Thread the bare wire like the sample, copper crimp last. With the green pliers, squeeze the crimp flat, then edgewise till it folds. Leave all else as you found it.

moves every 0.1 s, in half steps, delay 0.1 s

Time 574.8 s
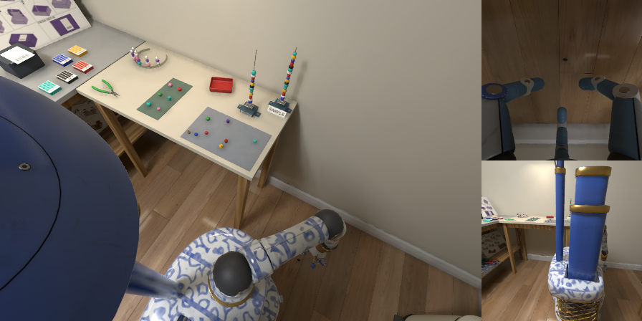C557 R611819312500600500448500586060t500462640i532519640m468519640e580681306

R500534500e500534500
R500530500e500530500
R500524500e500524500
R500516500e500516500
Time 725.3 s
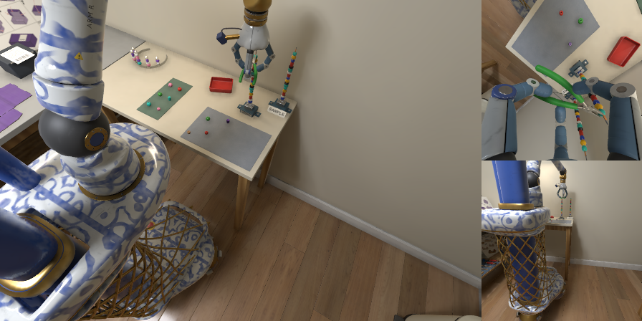C557 R511611403500600500521500598037t500475632i525512633m475512633e449518360

hold
hold
R500500500
hold
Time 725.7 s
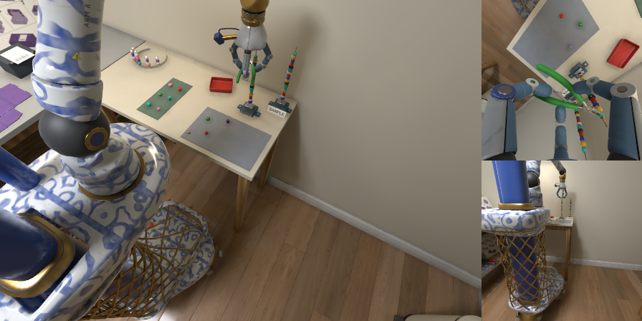C557 R510611403500600500521500598038t500475632i525513633m475512634e449517360

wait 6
R497500497
R490500482i495499498m505499498
R479502470
R458506474
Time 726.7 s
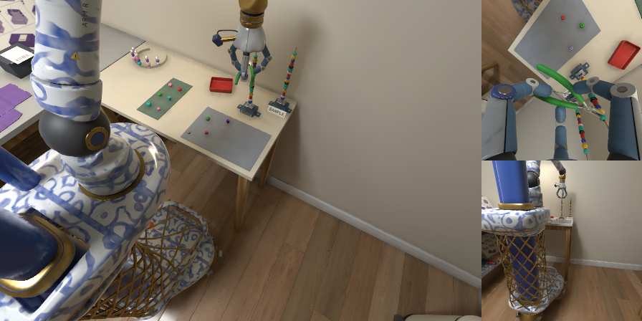C557 R508612399500600500521500598038t500475632i525513633m475512634e447516358

R441510485500502500500
R446510497500508500500
R460508502500518500500
R463508508499528501500
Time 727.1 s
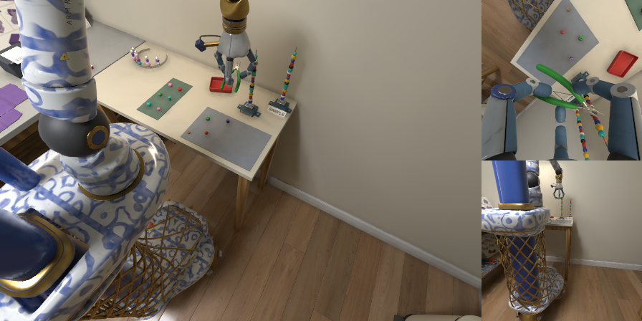C557 R497614398500600500528500596038t500475632i525513633m475512634e441512353

R456510515499532501500
R438514525500534500500
R421518530500534500500
R411520535501534501500
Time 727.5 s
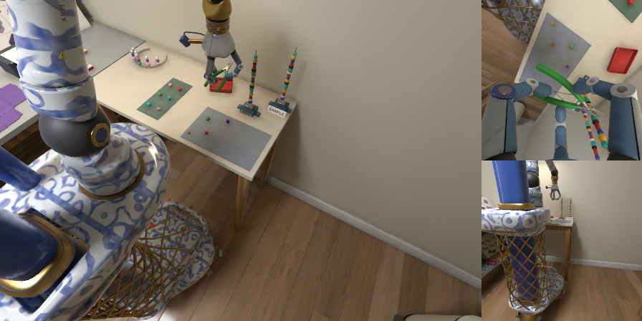C557 R484617402501600499551500586038t500475632i525513633m475512634e436511353

R408522537501536501500
R408522537501536501500
R405522537501536501500
R406522536500536500500e462506515
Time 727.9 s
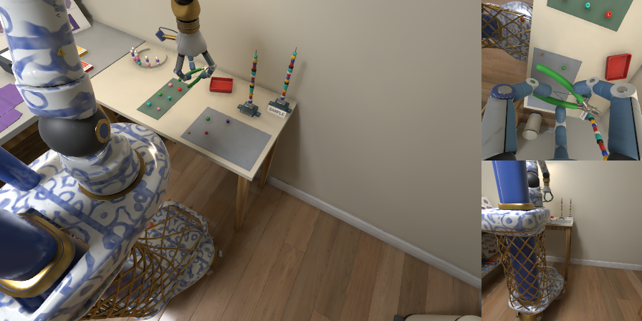C557 R463622410500600500572500569038t500475632i525513633m475512634e429511354

R408522537500536500500e459508521
R405522537501536501500
R405522537501536501500
R406522536501536501500
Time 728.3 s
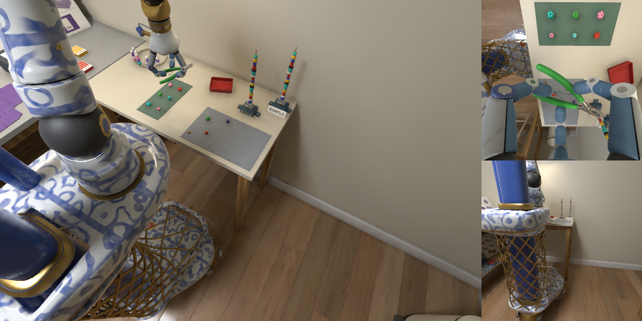C557 R445627417500600500587500549038t500475632i525513633m475512634e422512358

R408522537501536501500
R408522537501538501500
R406522536501536501500
R406522536500536500500
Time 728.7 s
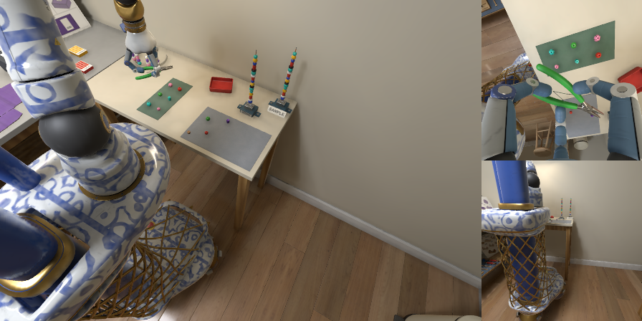C557 R424632425500600500597500523038t500475632i525513633m475512634e413516363

R406520539501536501500
R408522537501536501500
R406522536501536501500
R405522537501536501500
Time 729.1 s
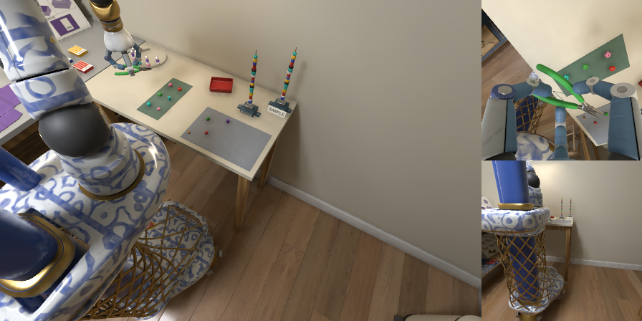C557 R400638434500600499600500492038t500475632i525513633m475512634e398524370

R406522536501536501500
R411522535501536501500
R415520533503534500500
R433518526501534499500
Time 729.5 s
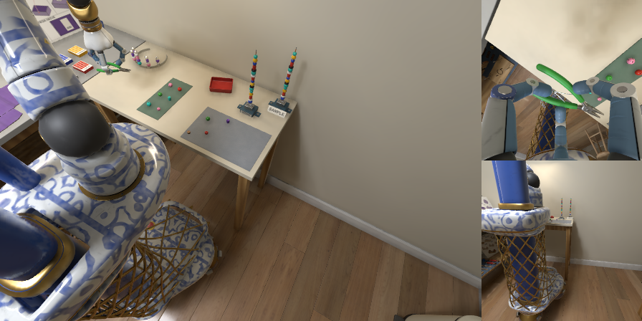C557 R382642440500600499595500469038t500475632i525513633m475512634e389532374

R449516519500534500500
R463516517501528501500
R467520512501522501500e474528505
R463536514501512501500e473538513
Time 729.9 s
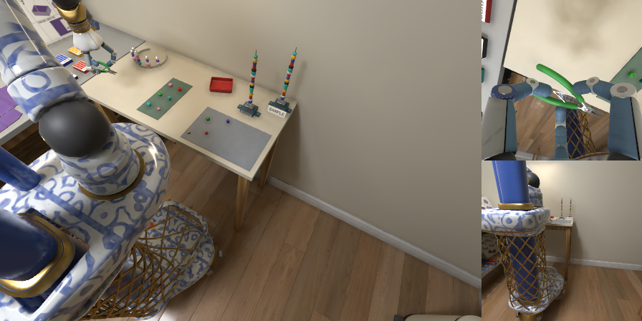C557 R371647444500600499584499446038t500475632i525513633m475512634e380542376

R457556517
R462576515
R474584511
R487574504
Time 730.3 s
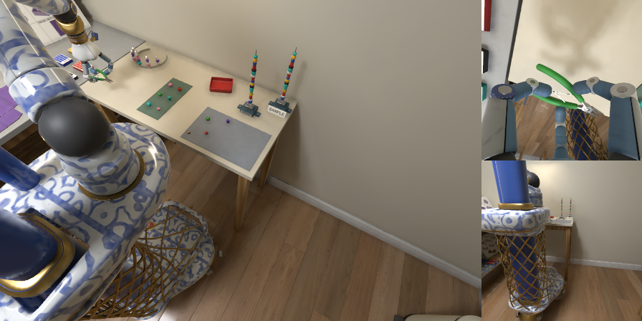C557 R363662447500600499583499445038t500475632i525513633m475512634e375554381

R496556501
R500536500
R500524500
R501518499
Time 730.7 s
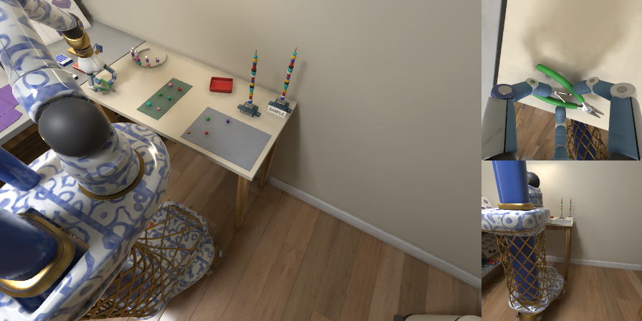C557 R362672448500600500583500445038t500475632i525513633m475512634e374560384

R503514500
R501508501
R500506500
hold
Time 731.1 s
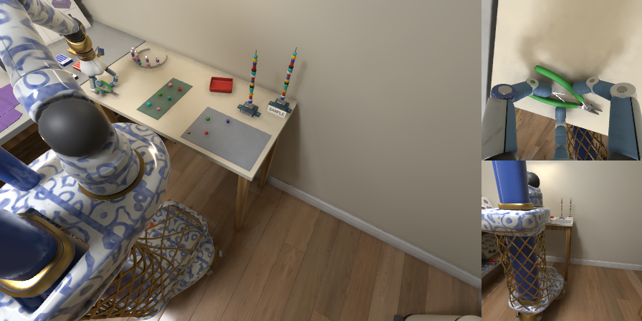C557 R362674448500600500583500445038t500475632i525512633m475512633e374561385

R500504500
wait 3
R500502500
R500500500t500499501i497501500m502501500
Rt500495503i502503502m498503502
R500498500t500492503i505505503m495505503
Rt500492502i505505503m494505503
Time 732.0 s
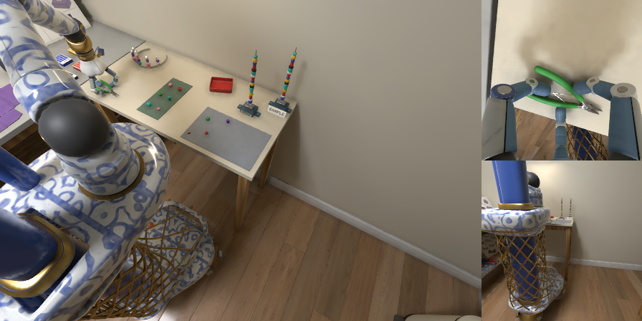C557 R362674448500600500583500445041t500472634i526513634m474513634e374562385

R501500499i504504502m495505502
R501498499m497502501
R500496500m498502501
R500494500
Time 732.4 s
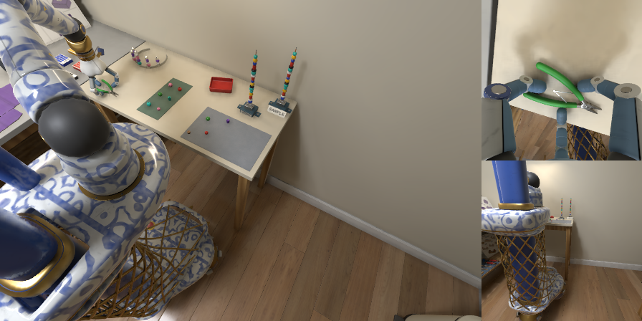C557 R362674448500600500583500445054t500466635i531518636m469518636e374561384

R500494500i499500500m501500500
R500488500t500499502
R500482500
R500472500t500499501
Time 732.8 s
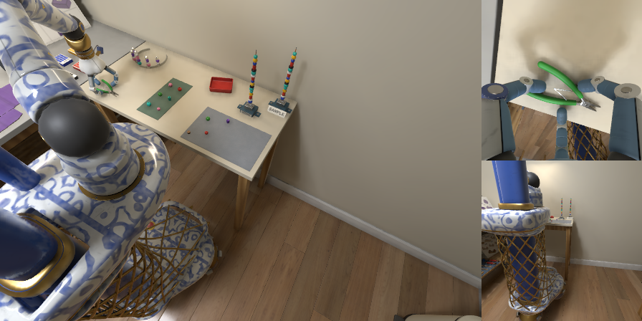C557 R362671448500600500583500445054t500465636i530518636m470518636e374560384

R500458500
R500438500
R501422499
R501418499
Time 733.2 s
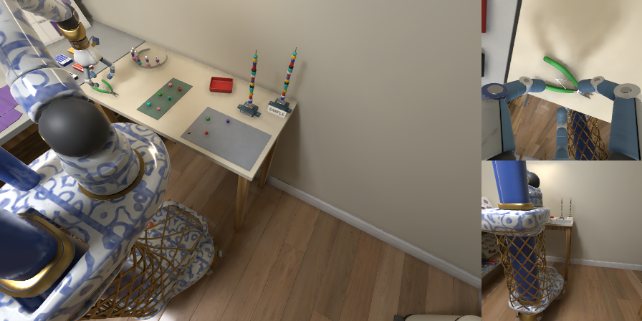C557 R362658448500600500583500445054t500465636i530518636m470518636e375552380

R500424500
R500442500
R500460500
R500478500
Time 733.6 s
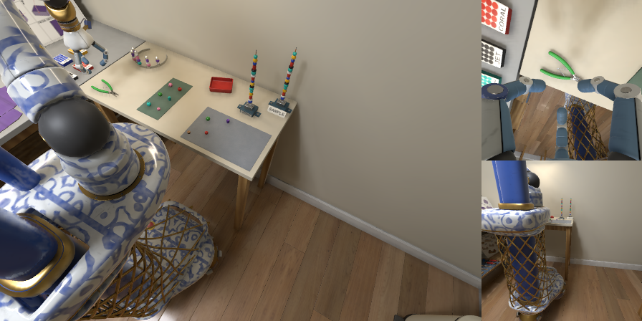C557 R362646448500600500584500445054t500465636i530518636m470518636e377546377

hold
hold
hold
hold
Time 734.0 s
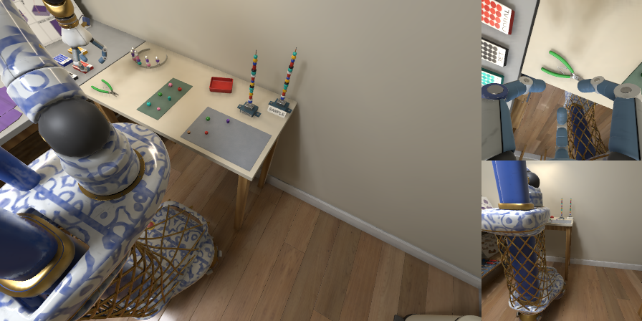C557 R362644448500600500583500445054t500465636i530518636m470518636e377545377

hold
hold
hold
hold
